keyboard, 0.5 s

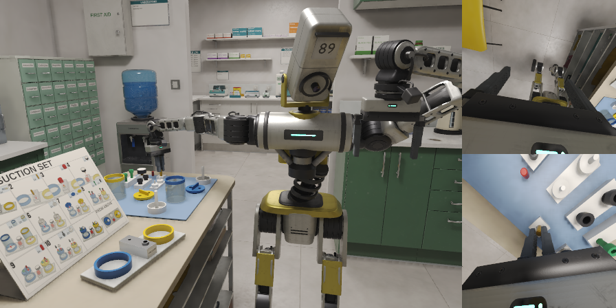R -343 464 1518, 8 99 -6, -67 0 -74, 11. L 344 188 723, 0 100 0, -98 0 22, 110. Base. Camera 520, 0 25 97, 100 1 0

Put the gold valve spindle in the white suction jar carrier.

R> a5 r64 s9 x11
